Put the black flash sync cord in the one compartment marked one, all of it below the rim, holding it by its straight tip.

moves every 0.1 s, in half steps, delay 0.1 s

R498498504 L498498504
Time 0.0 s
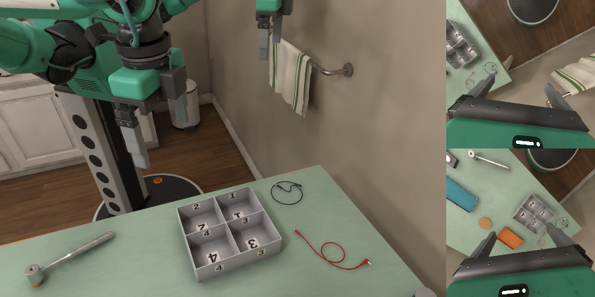C538 R474569346500600500537500593110e381508349 L526568437500600500537499593110e525526529

R498498502
R496496500
R494494496500498498500
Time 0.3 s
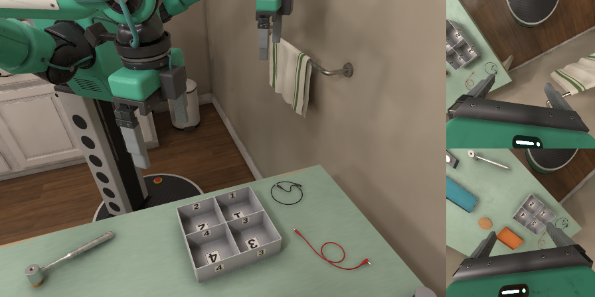C538 R474569346500600500537500593110e381508349 L526568437500600501537499593110e525526529

R490492492498496496500
R484492487498496494500e484506497
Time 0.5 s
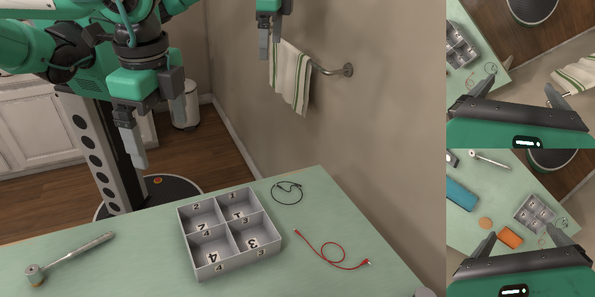C538 R474569345500600500536500593110e380508349 L526568437500600501537499593110e525526529

R481490485498496494500e480506499
R479490483498494494500e476510497
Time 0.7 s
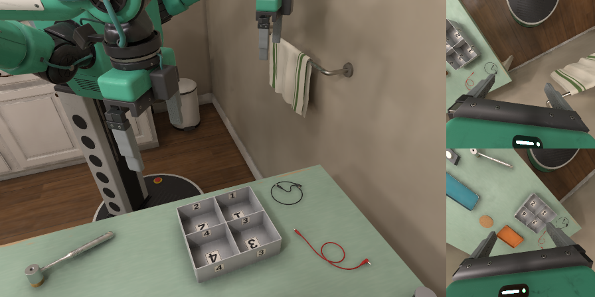C538 R472568343503600500535499594110e378509349 L526568437500600501537499593110e525526529

R477490479498490492500e470516495
R475490477498490490500e466518495 L500498502
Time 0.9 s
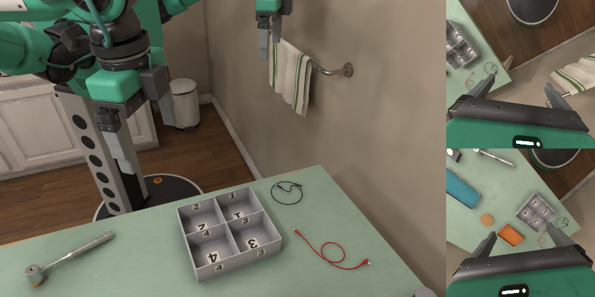C538 R470567341505600499532499595110e375511348 L526568437500600501537499593110e525526529

R471492475498488490500e462522495
R471494475498486490500e460528492
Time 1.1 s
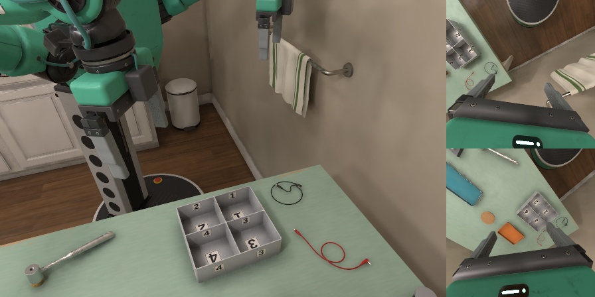C538 R468566338509600499528498596110e370513348 L526568437500600501537499593110e525526529

R471494473498484488500e458534492
R471496475499484486500e458538492
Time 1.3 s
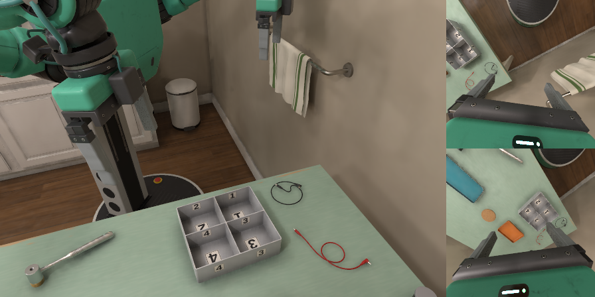C538 R465566335513599499523498597110e366516347 L526568437500600501537499593110e525526529

R471500477497482486500e458544490
R475504479495478486500e460552488
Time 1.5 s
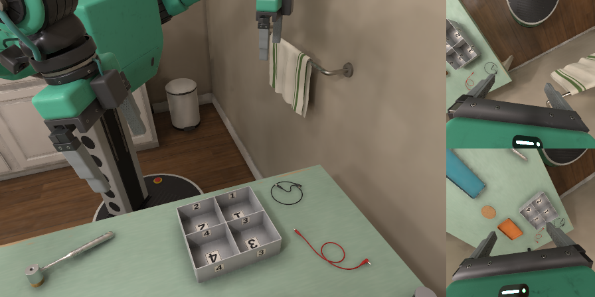C538 R462566332519598500517497599110e361520346 L526568437500600501537499593110e525527529

R479506481495476484500e464552491
R485510485497474484500e470558489
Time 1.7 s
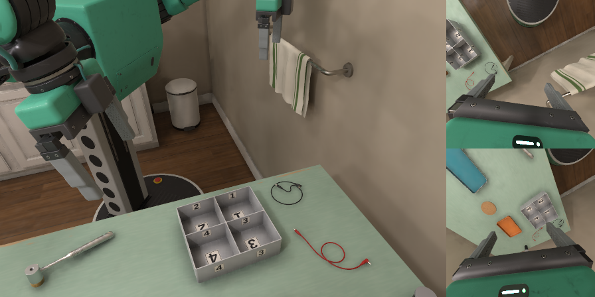C538 R459567329524597500508498600110e356526345 L526568437500600501537499593110e525526529

R490514490495472484500e476564487
R496518494495470484500e485568485
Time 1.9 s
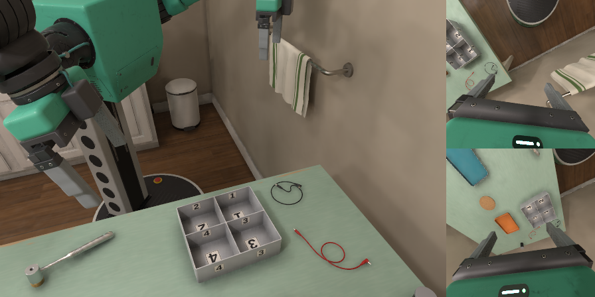C538 R458568328530595501499499600110e352532344 L526568437500600501537499593110e525526529

R504524498495468484500e491570486
R510530502497466486500e501572484
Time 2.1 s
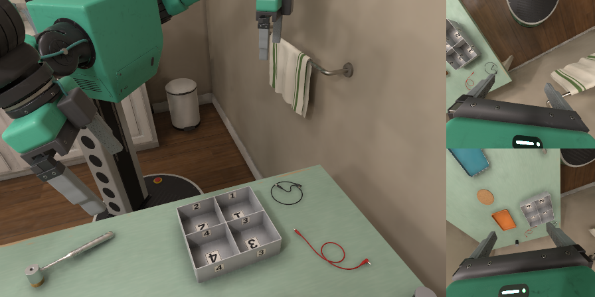C538 R458570327535593503487501599110e350540343 L526568437500600501537499593110e525526529

R516538507496464488500e511576482
R524542513496462488500e521578481
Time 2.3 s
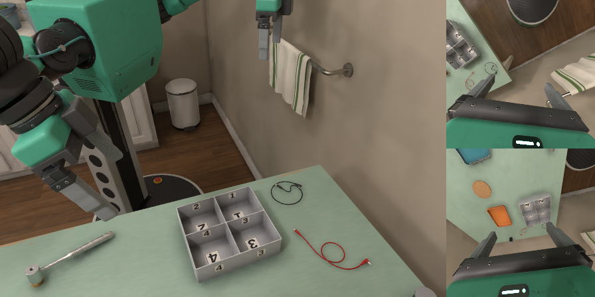C538 R459574327540592507475503597110e350547341 L526568437500600501537499593110e525526529

R531548521496460490500e533574479
R539552530498458492500e545576480
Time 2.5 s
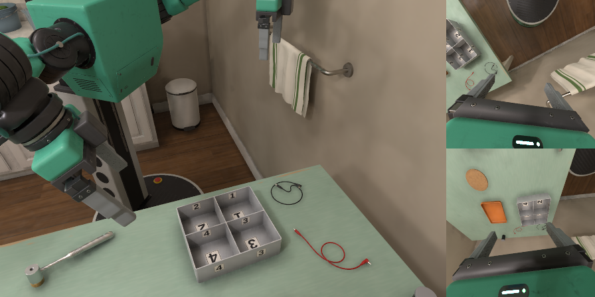C538 R462578328542590512462506592110e351554340 L526568437500600501537499593110e525526529

R547554538498454494500e555572480 Le500502496
R552552544496452494500e565562481
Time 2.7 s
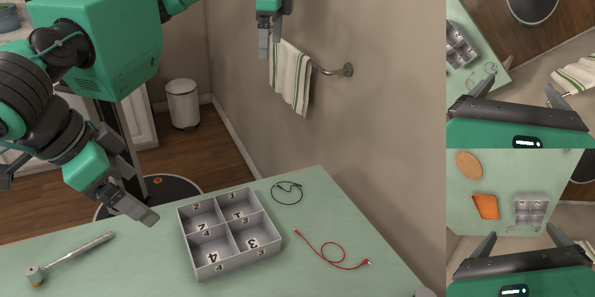C538 R467584331542589518448507585110e355561338 L526568437500600501537499593110e525526529

R560544552494448494500e571552483
R562542560494448496500e579544485
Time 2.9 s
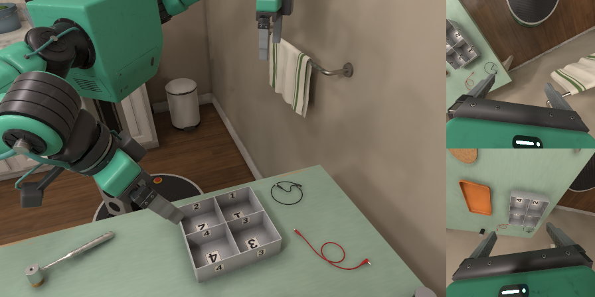C538 R473590335540588524434510574110e361567336 L526568437500600501537499593110e525527529

R562534564492448496500e585528487
R561530566490446496500e588518489
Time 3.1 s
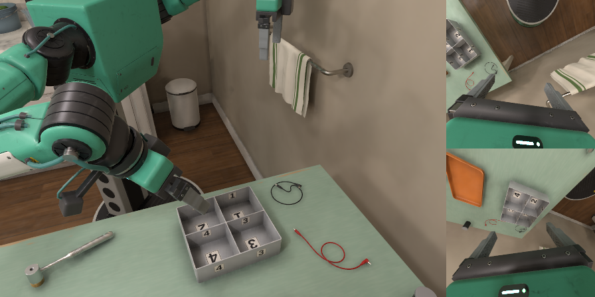C538 R479594341536588530421512560110e369572334 L526568437500600501537499593110e525526529

R559522566486446495500e588512493
R557516568484446495500e588498495
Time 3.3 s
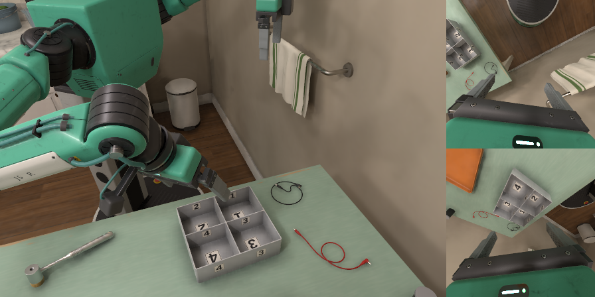C538 R486598348531589533411515543110e377574333 L526568437500600501537499593110e525527529

R553512566484446497500e588490499
R548506562484448497500e584482501
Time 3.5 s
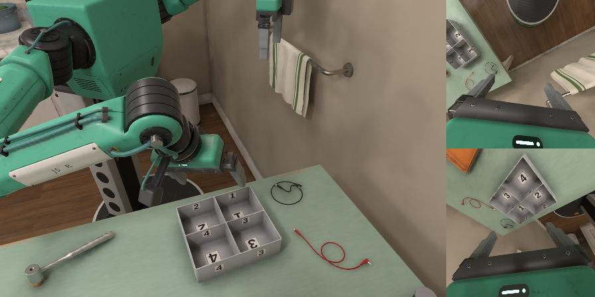C538 R492599355526591534405519523110e386574333 L526568437500600501537499593110e525526529

R546502558482450499500e578470503
R540498554480454499500e578470507
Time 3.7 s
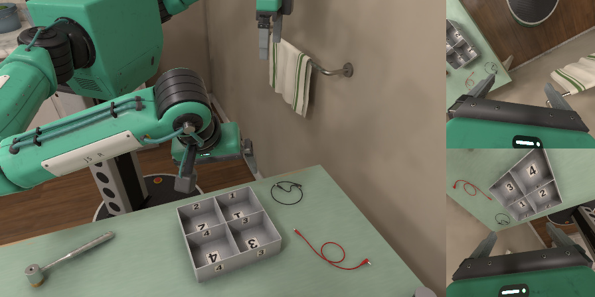C538 R497600361520592533402520504110e395572333 L526568437500600501537499593110e525526529

R534492547480456499500e570462509
R530492543480456499500e566460511
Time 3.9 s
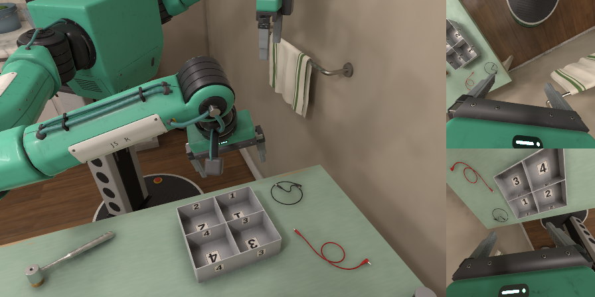C538 R501600366515595529403519486110e402569333 L526568437500600501537499593110e525526529

R527492535480460501500e560458512 Le500504496
R523490529480464501500e553456514
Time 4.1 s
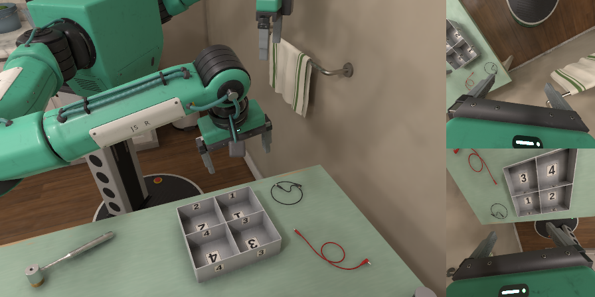C538 R505600370510597524406518469110e409564334 L526568437500600501537499593110e525526529

R519488525480466503500e549456516
R515486521482470503500e541458516
